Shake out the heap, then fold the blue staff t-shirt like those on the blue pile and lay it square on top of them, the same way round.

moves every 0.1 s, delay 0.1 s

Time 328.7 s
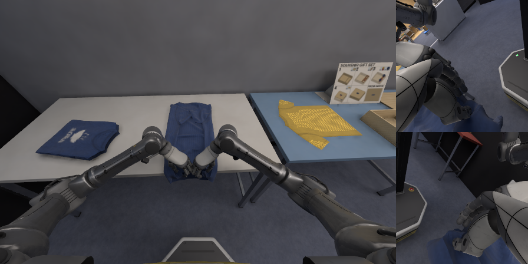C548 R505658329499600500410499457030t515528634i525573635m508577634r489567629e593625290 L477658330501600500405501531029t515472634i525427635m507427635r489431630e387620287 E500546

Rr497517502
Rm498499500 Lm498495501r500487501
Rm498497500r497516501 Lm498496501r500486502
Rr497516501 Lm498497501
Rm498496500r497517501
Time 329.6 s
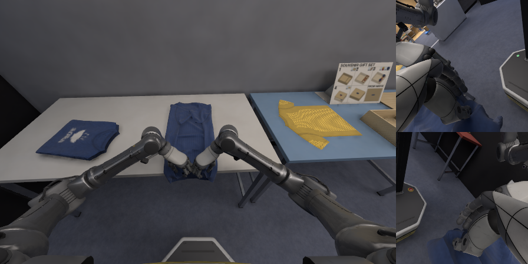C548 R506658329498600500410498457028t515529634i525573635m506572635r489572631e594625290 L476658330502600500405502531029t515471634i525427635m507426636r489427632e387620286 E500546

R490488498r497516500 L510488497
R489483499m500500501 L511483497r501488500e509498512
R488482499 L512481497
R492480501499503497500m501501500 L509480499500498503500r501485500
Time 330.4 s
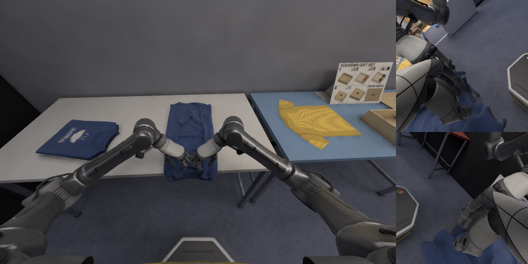C548 R507645333499600500404499472028t515529634i525573635m507572636r487587631e596622292 L474645332501600500401501516029t515471634i525427635m505425636r489416632e384617287 E500546

R518478515500518497500r502491501e508495501 L481477510501484503500m501503499r500504500
R521481517500517498500r503485500e509495499 L478480513501484501500m502503499r500509500
R525485523500516499500r503484500e511494499 L472485518500484500500r500512500
R528488528501516499500 L468488521500484500500r500509500
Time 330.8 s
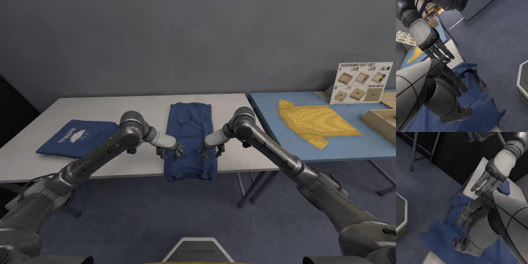C548 R516637340502600499400502497028t515529634i525573635m506573636r488579632e600620292 L465636338499600501400499492028t515471634i525427635m506427635r489420631e379614285 E500546

R530489529501516499500 L467489523500484501500
R530489529501516500500 L467489523501484501500
R530489529501515500500 L468489522501485500500e491494494
R523491521501512500500 L475491517501488500500e495497496
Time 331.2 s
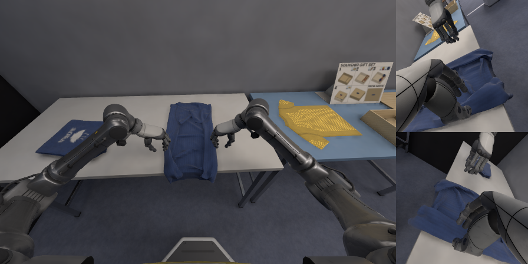C548 R527633351502600499402502518028t515529634i525573635m506573636r489573631e605616291 L453632347498600500404498471028t515471634i525427635m506427635r489427631e373609282 E500546

R511495510 L488495508
hold
L500499499
hold
hold
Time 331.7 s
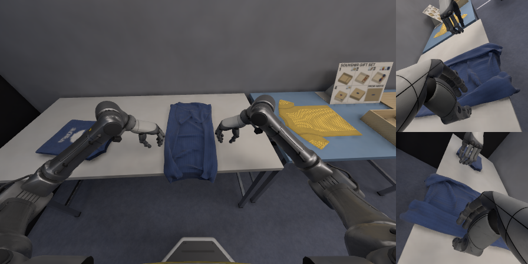C548 R533630357502600500404502528028t515529634i525573635m506573636r489573631e607614291 L446630351498600501408499461028t515471634i525427635m506427635r489427631e371608280 E500546

hold
B505500500
R501499499 B515501500
B526502500
B536502500
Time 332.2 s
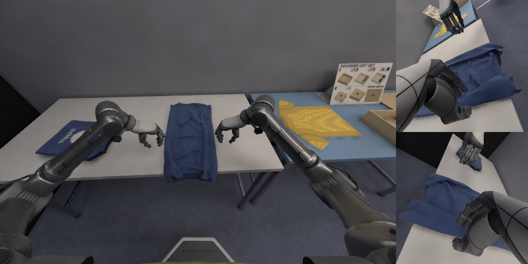C547 R532630358502600500404502528028t515529634i525573635m506573636r489573631e607614293 L446630352498600501408499462028t515471634i525427635m506427635r489427631e371609282 E500546

B544502500
B549503500
B552503500
B552503500
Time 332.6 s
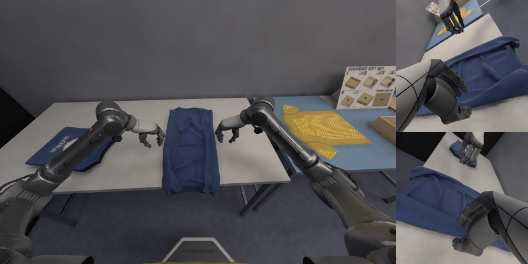C547 R533631358502600500404502528028t515529634i525573635m506573636r489573631e607614294 L446630352498600501408499462028t515471634i525427635m506427635r489427631e371608283 E500546

B551503500
B546502500
B539502500
B530502500
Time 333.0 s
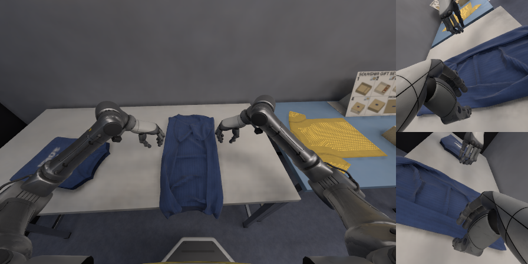C548 R533631357502600500404502528028t515529634i525573635m506573636r489573631e608614291 L446630351498600501408499462028t515471634i525427635m506427635r489427631e371608280 E500546

B520501499
B510500500
hold
hold
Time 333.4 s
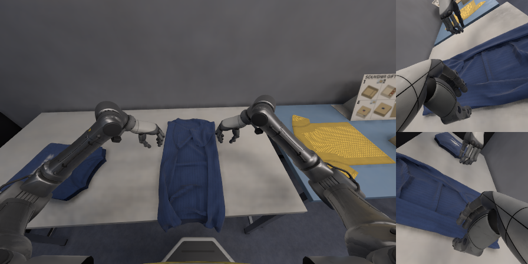C548 R533630356502600500404502528028t515529634i525573635m506573636r489573631e608614290 L446630350498600501408499462028t515471634i525427635m506427635r489427631e371608279 E500546

hold
hold
R494503495500498499500t500498500i500502500m500502499r500502500 L511503516500503500500t500503500i500498500m500497500r500497500
R489505488500496499500t499494500i500506500m500506500r500506500 L521504530500506500500t499505500i500495500m500495500r500495500
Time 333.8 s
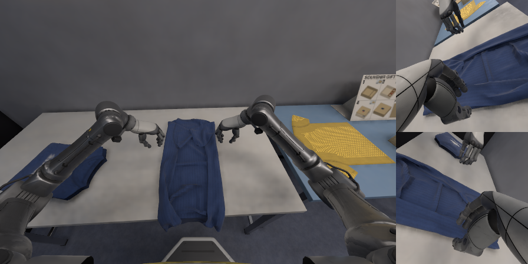C547 R533630357502600500404502528028t515529634i525573635m506573636r489573631e607614292 L446630351498600501408499462028t515471634i525427635m506427635r489427631e371608281 E500546

R487506485500494499500m500506500 L526505537500507500500
R486506485499494499500 L526505537500506499500
R486506484499495499500 L526504537500506499500
R486506484499495499500 L526504536500507500500
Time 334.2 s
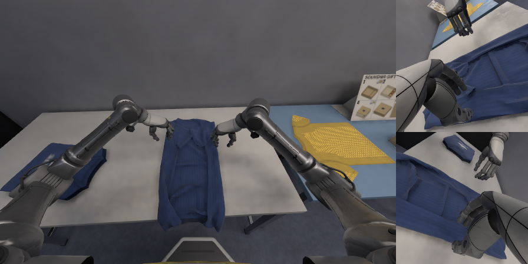C548 R527633352504600500402504521039t514523634i525578635m506579635r489579632e605616291 L456633365499600500405499470037t514476634i525422635m506423635r489422631e381607294 E500546

R486506485500494499500 L526505536501507500500
R486506485500494499500 L526505537501507499500
R486506485500495499500 L526505537501506499500
R486506485499495499500 L526505535501506500500
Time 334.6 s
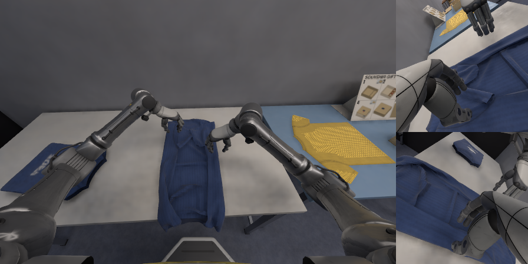C548 R522636347505600500401505514040t514523634i525579635m506579635r489579632e603618291 L465635379499600499402499479038t514476634i525422635m506422635r489422631e395604308 E500546

R488509486499495498500 L523507528501505500500
R490512487500496498500 L520509521501503500500
R491513488500497499500 L518510517502502500500
R491513488500497499500 L517510516502502500500
